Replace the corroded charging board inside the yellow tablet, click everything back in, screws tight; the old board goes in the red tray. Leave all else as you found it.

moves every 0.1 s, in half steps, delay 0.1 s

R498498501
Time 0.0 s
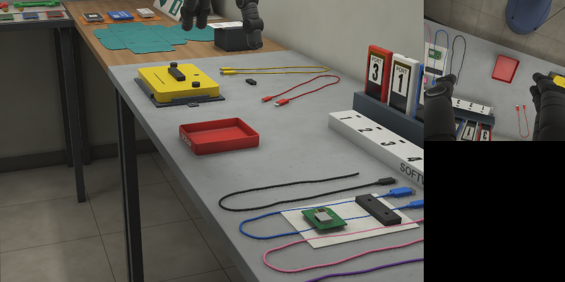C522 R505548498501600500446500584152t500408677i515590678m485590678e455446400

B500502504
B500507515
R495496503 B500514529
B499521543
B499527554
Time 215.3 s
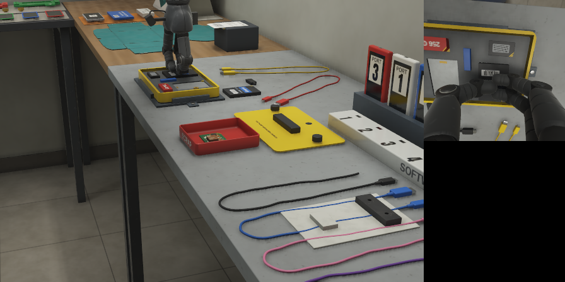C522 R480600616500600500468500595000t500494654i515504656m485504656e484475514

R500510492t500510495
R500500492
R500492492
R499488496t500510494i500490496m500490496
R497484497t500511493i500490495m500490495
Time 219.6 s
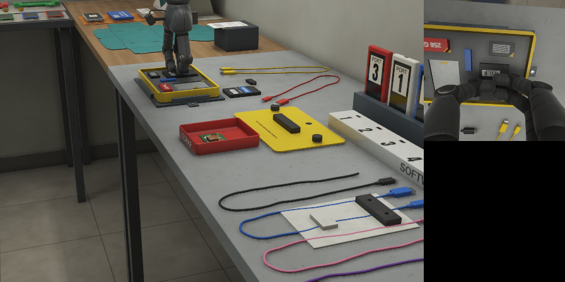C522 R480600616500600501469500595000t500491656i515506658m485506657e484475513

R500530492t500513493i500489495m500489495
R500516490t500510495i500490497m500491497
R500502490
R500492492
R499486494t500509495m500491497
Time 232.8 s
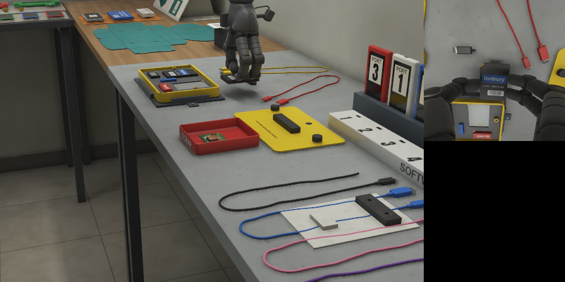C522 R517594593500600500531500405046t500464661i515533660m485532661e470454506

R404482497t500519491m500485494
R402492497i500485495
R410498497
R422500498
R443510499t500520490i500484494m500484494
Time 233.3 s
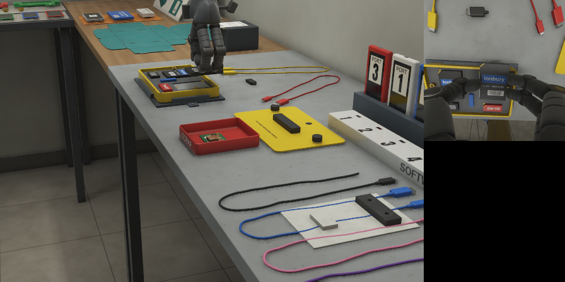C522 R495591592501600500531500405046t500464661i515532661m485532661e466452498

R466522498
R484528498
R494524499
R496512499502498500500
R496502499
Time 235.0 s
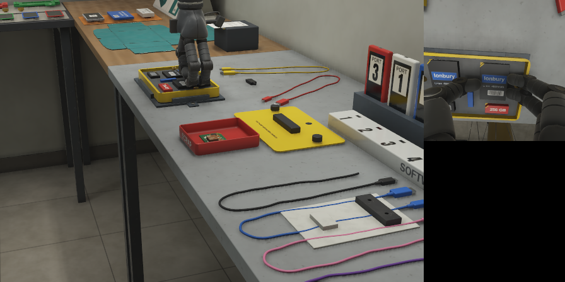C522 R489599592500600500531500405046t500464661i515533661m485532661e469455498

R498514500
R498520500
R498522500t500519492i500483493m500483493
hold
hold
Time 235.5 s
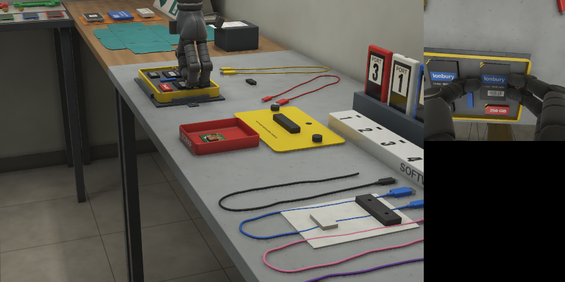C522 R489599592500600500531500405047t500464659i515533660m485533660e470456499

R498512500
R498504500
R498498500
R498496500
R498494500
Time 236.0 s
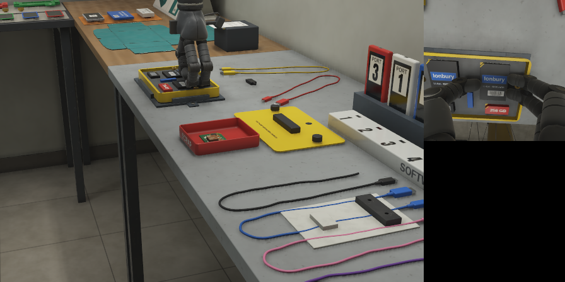C522 R489599592500600501531501405047t500464660i515533660m485533660e470456498

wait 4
Rt500510496i500491497m500491497
Rt500500499i500499500m500499500
Rt500499501i500502500m500502500
Rt500497505i500503502m500503501
Rt500498503
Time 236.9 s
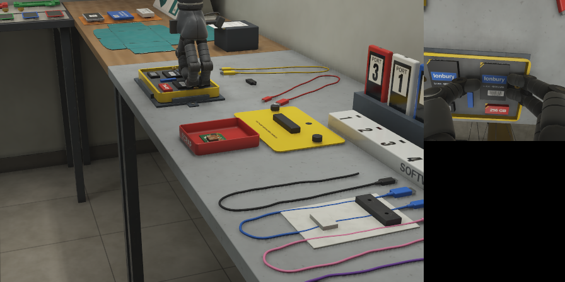C522 R489599592500600501531500405048t500463661i515533660m485533661e469456498

Ri500503503m500504503
Rt500501498m500502503
hold
R498494500t500500499
R498488500t500499500
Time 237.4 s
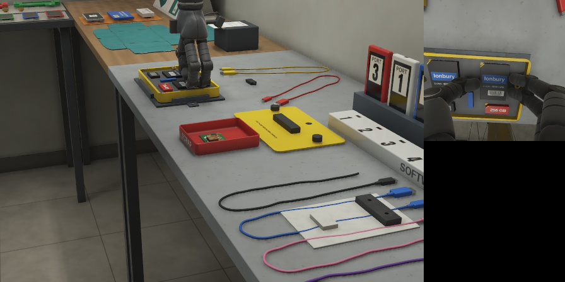C522 R489599592500600500531500405052t500462662i515537664m485537664e469456498

R496482499
R496480499
R498484500
R498490500
hold
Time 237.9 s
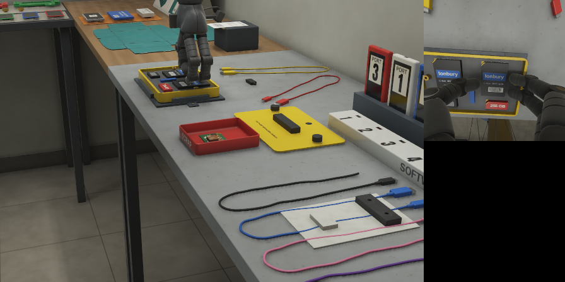C522 R489596592500600500531500405053t500461662i515537664m485537664e468454497

hold
R498480500t500504497i500496496m500496496
R501464494500506500500t500505497i500495497m500495496
R519462474500520500500i500495497
R539474448498538500500i500496499m500497499
R561486424498554500500i500495500m500496500
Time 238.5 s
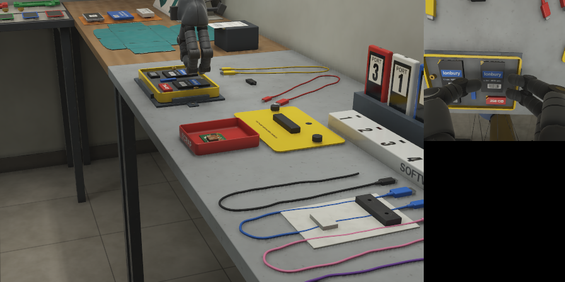C522 R489591591500600500528500404046t500465659i515533661m485533661e466453493

R574492407500564500500t500502500m500496500
R580496398500568500500i500498500
R583496394498570500500t500503499
R583498393496570499500t500506498i500496498m500497498
R583498394497570497500t500502499i500498499m500498499
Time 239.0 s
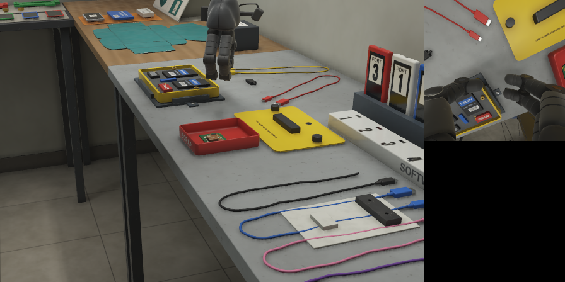C522 R507589569499600501477501403038t500468659i515528660m485528660e466460473

R582496398497568497500t500504499i500496499m500496499
R579496402497566497500t500499501i500502501m500501501e496518464
R571496412497558497500m500502501
R562500422497552497500
R548514437498546500500
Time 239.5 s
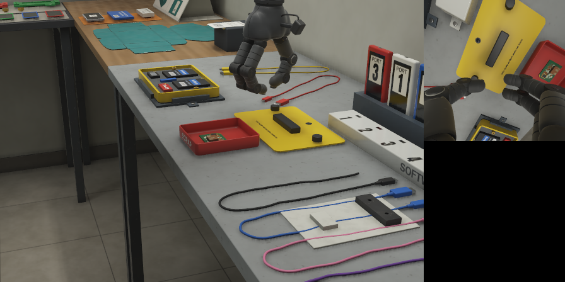C522 R531589541499600501422500437033t500471658i515527660m485527660e464466459

R534528453498540500500
R519538474499532498500
R504540491499524498500
R496532499499514498500
R496520501
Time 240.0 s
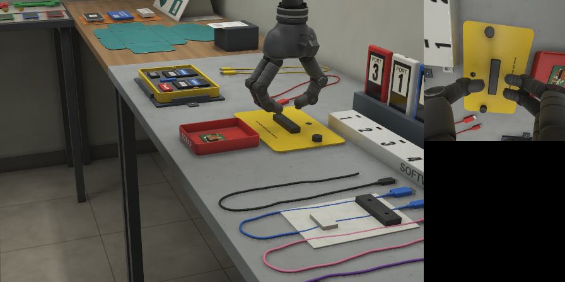C522 R539597531499600501406500466035t500471658i515528660m485528660e467473454

R498508501
R498500500
R498496500500500500500
hold
hold
R500508500
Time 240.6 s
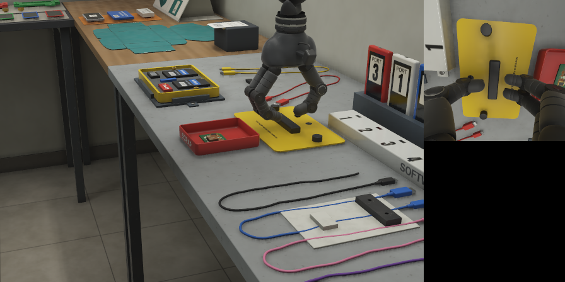C522 R539600531500600500405500468035t500471658i515528660m485528660e468475454

R500516500500502500500
R500518500
R498512500
R496506499
R496502499
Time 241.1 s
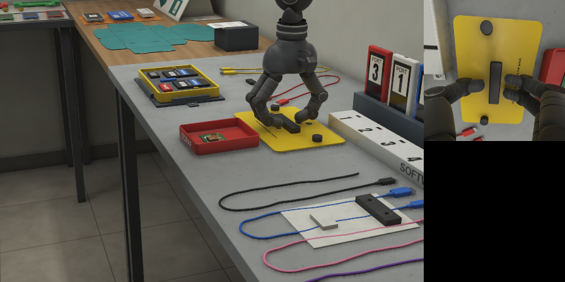C522 R539604531500600500405500469035t500471658i515528660m485528660e470477455

hold
hold
hold
Rt500506500i500495500m500495500
hold
Ri500495500m500495500
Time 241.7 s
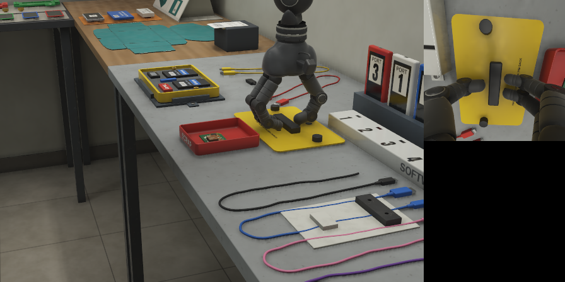C522 R539605531500600500405500469030t500473658i515526660m485526660e470478455

Rt500503500i500495500m500495500
Ri500495500m500495500
Rt500502500i500495500m500495500
Rt500499500i500495500m500495500
Rt500502499i500498499m500498499
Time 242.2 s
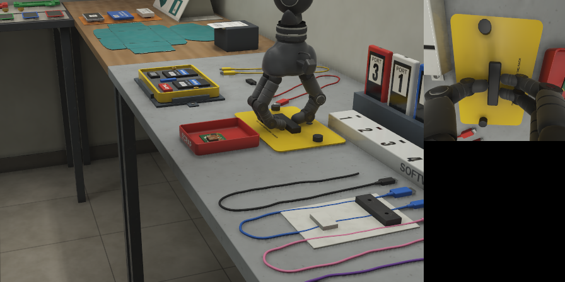C522 R539605531500600500405500469019t500477659i515519660m485519660e470478455

Rt500509495i500494496m500494496
Rt500516491i500489494m500489494
Rt500516490i500488493m500488493
R498494500t500517492i500486494m500486494
R498484500
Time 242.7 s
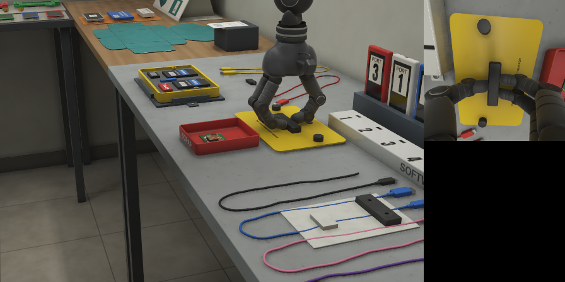C522 R539605531500600500405500469016t500479657i515518659m485518659e470478455

R496472499t500516492
R496456501i500486493m500486493
R495442505
R483438519
R461452542
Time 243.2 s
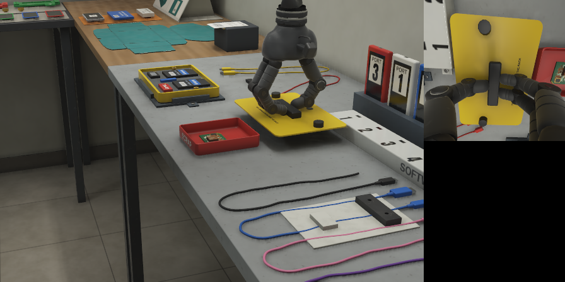C522 R539596532500600500405500469016t500479658i515518660m485518660e467474455

R441468566
R426484585
R418494593
R415498597
R415496597
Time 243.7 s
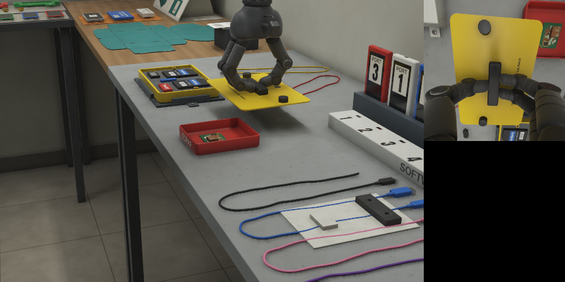C522 R522591551500600500405500469016t500479658i515518660m485518660e468471460

R415496597e526500554
R415496595502498500500e522494561
R415496597
R418498593
R424496587
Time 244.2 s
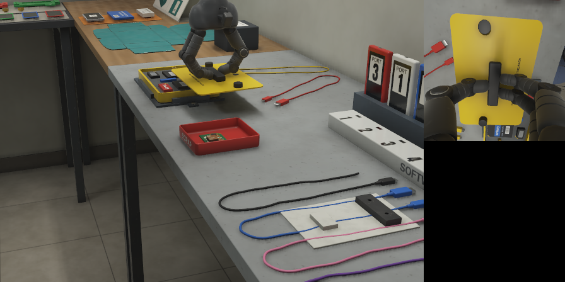C522 R503591575501600499405501469016t500479658i515518660m485518660e473469475

R432496578501500502500
R438496571
R446496561
R452496554
R463500543
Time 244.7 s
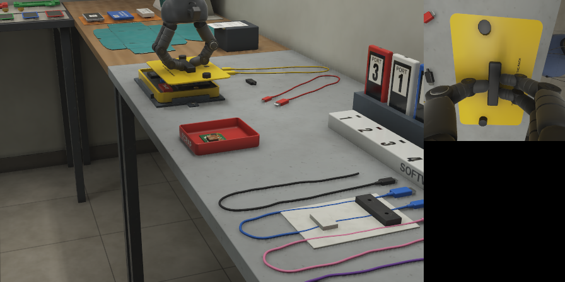C522 R485591595500600499405500469016t500479658i515518660m485518660e475464494

R472510530
R484516515
R493516504
R498508501
R498502500
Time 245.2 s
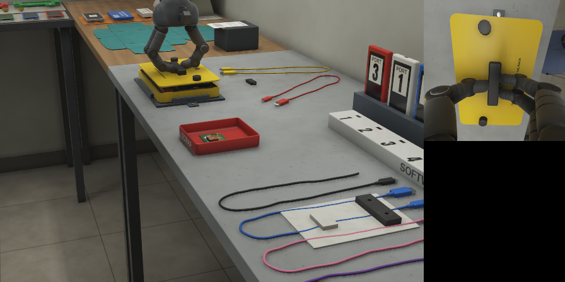C522 R480595602500600500405500469016t500479658i515518660m485518660e476463501

hold
hold
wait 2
R495500497
R493504496500500502500
R495506497
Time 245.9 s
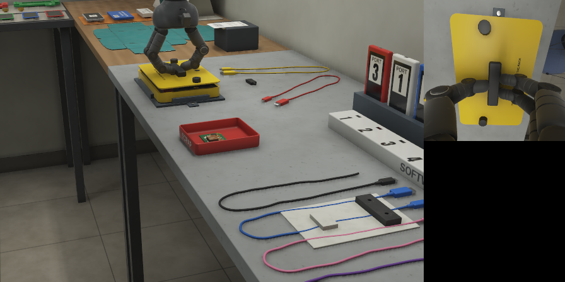C522 R479595602500600500405500468016t500479658i515518660m485518660e476464501

R499504498
R498504500
R498502500
R496502499
hold
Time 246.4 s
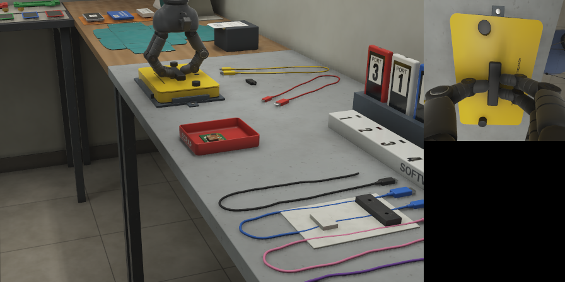C522 R479598602499600500405499468016t500479658i515518660m485518660e477465502

R498500500
hold
hold
hold
hold
hold
hold
R496498499
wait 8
Rt500508496i500492496m500492496
Rt500501500i500499500m500499500
Rt500498500i500501500m500501500
Rt500498500i500503500m500503500
Rt500497500i500504500m500504500
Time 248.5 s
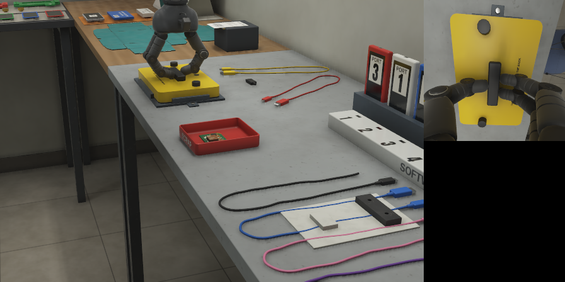C522 R479598602499600500405499468019t500477658i515519660m485519660e477465502

Rt500492501i500509500m500509500
R498498500t500492501
Rt500492501
hold
Rt500496501
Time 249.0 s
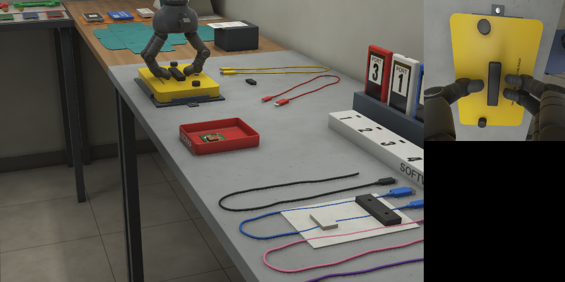C522 R479598602499600500405499468035t500470658i515528660m485528660e477465502

hold
Rt500499501
R498494500
R498486500t500500501
R498480500500500498500t500502500
R496478499t500503500
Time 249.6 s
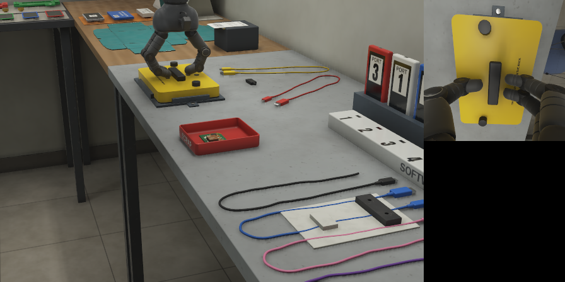C522 R479597602499600500405499469039t500467659i515528660m485528660e477465502

R496482499
Rt500502500
hold
hold
R499482498t500505500i500495500m500495500
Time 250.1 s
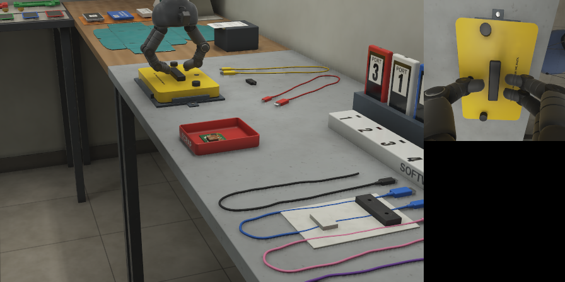C522 R479594602500600500405500468036t500470659i515528660m485528660e476463501

R499470494500494500500
R503472486500462498500i500495500m500495500
R509486478500428500500t500503499i500495500m500495500
R512494474500410500500
R512496474500408500500t500503500
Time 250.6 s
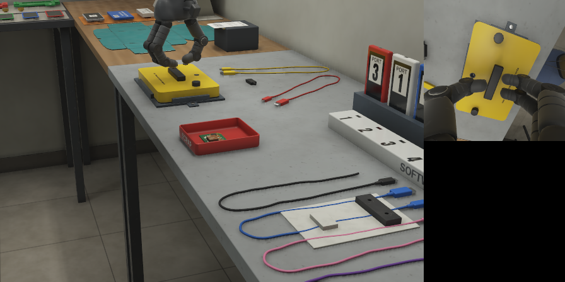C522 R480590599500600500417500445025t500475659i515523660m485522660e473460498

R510496474500406500500t500500499
R512496474502406500500t500505497i500495498m500495498
R512498474502406500500t500501500i500499500m500499500
R513496472500404500500t500505498i500496498m500496498
R511496472500406500500t500499502i500502501m500502501
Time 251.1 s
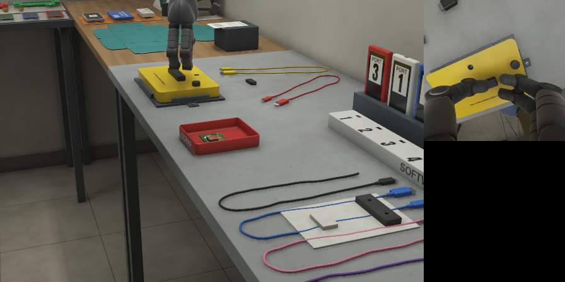C522 R485590592500600500495500400016t500479657i515518659m485518659e470457493

R512496476500406500500
R512498474500406500500
R512496474500406500500
R513496472502406500500
R510498474502406500500
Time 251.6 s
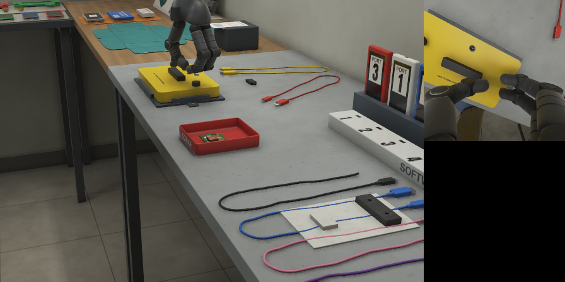C522 R489590585500600500573500431018t500479659i515519660m485519660e465452490

R509506478502406500500
R506512483500412498500
R502514490500446498500
R499512496
hold
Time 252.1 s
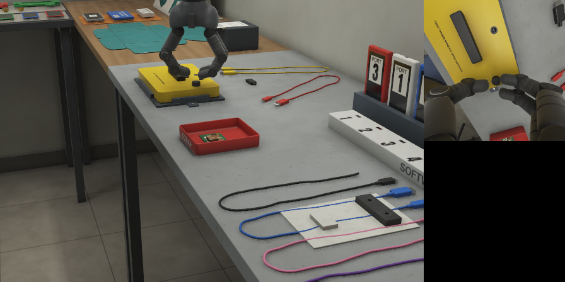C522 R491592581500600500599500490019t500479659i515520660m485519660e462449489

hold
R496496499
hold
hold
R498500500t500502500i500499500m500499500
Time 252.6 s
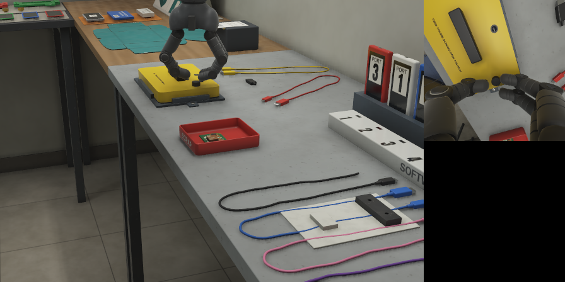C522 R491594581500600500600500490019t500479659i515520660m485519660e462449489

R498510500t500506500i500495500m500495500
R496520499
R496518499t500504500i500495500m500495500
R498508500t500503500i500495500m500495500
R498502500500502500500t500501499i500498499m500498499
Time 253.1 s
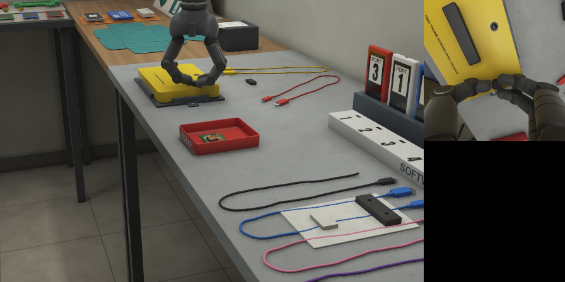C522 R491597581500600500600500490008t500484659i515515660m485515660e464451490

R496502499500508500500t500507495i500493496m500494496
R496502499500518500500t500513491i500489493m500489493
R498500500500534500500t500515491i500487493m500487493
R498500501500562500500t500515491i500486493m500486493
R498500501500586500500
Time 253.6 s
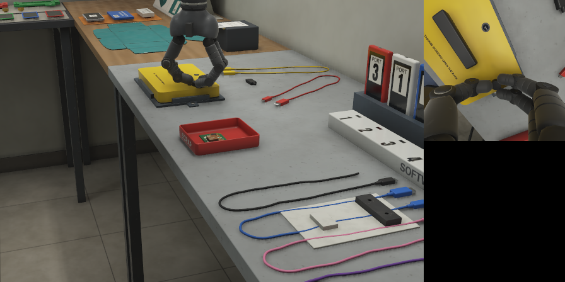C522 R491597581500600500597500477007t500485657i515514660m485514659e465452490

R498500501500600500500
R498500501500604500500i500486492
R498500500500604500500
R498500500500604500500e519528490
R498500500500604500500
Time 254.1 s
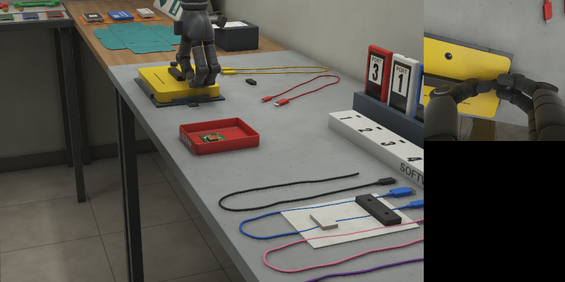C522 R492597581500600500539500408007t500485658i515514660m485514660e469459486

R498500500500602500500
R498500500500604500500
R499500498500604500500
R499500498498602500500
R497500497498604500500
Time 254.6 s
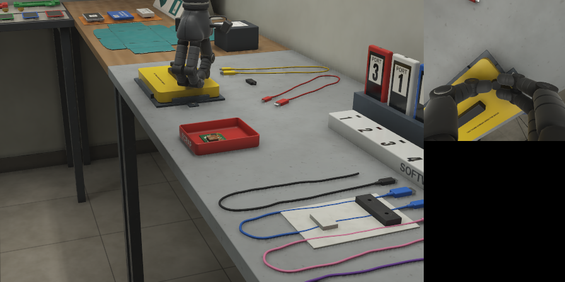C522 R492597581500600500449500414007t500485658i515514660m485514660e473465483

R497500497500602500500
R497500497500604500500
R497500497500604500500
R496500499498602500500
R494500499498604500500
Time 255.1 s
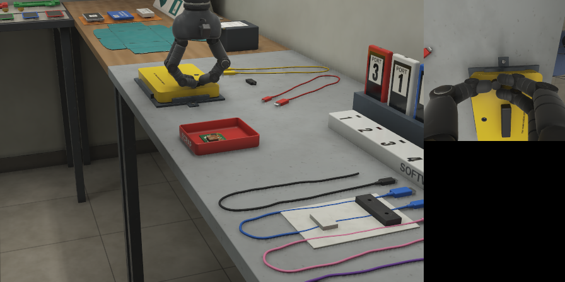C522 R493597581500600500401500488007t500485658i515514660m485514660e477472479

R494500499499604498500
R494500499500604498500
R494500499500602500500
R494500499500602500500
R494500499498602500500
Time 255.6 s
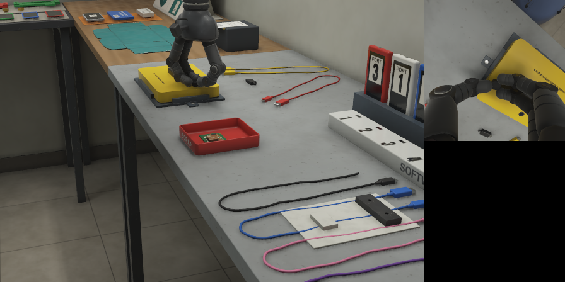C522 R492598580500600500430500572007t500485658i515514660m485514660e480478477

R494500501498600500500
R494500501498598500500
R494500501500598500500
R496500501500598500500
R496500501498598500500
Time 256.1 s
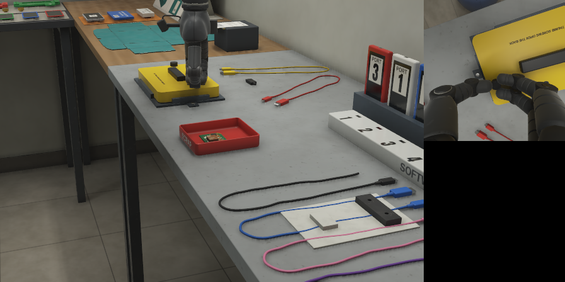C522 R492598580500600500512500599007t500485658i515514660m485514660e482484475

R495500503498598500500
R495500503500600500500
R495500503500598500500
R498500501500570500500
R498500501498534500500
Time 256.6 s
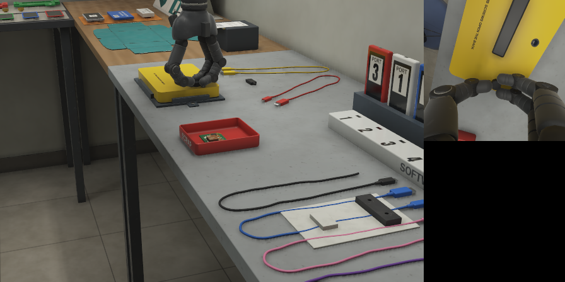C522 R491598580500600500579500561007t500485658i515514660m485514660e484488474

hold
hold
R498496501500496500500t500514492i500487492e498496500
R498494500500488500500t500506497i500494497m500494497e489474503
R498494500500462500500t500499500i500501500m500501500e482458506
